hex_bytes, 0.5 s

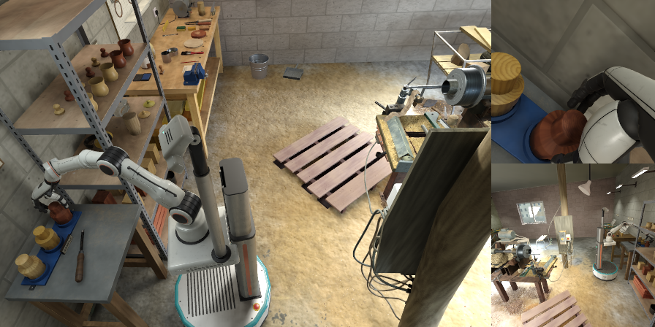R -1077 1255 932, 4 100 0, -100 4 -8, 88, tips 21 11 177, 34 120 179, 9 120 178, -14 57 87, -31 56 79. Base. Camera 1387, -4 72 69, 100 5 0

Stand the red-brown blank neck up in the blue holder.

8008008008008008004338007F080080081A80080081C800800808831803800827800800800
